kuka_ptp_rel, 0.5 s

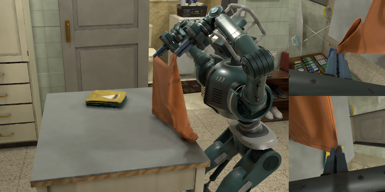R joints 146 54 -90 129 -81 90 -16, 367 -172 323, 74 4 -67, 67 4 74, 3. L joints 152 41 -85 111 -76 102 -17, 353 154 417, 74 4 -67, -67 -4 -74, 4. Torso joints 263. Base. Camera 724 1343 709, -18 -92 -36, -98 19 1

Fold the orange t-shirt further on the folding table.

R: PTP_REL {A1 -4.97, A2 -0.69, A3 -5.16, A4 -0.35, A5 -7.10, A6 -4.99, A7 0.07}
R: GRIP(5.0)
L: PTP_REL {A1 -4.46, A2 0.97, A3 -4.40, A4 1.79, A5 -5.02, A6 -5.23, A7 -0.45}
L: GRIP(6.1)
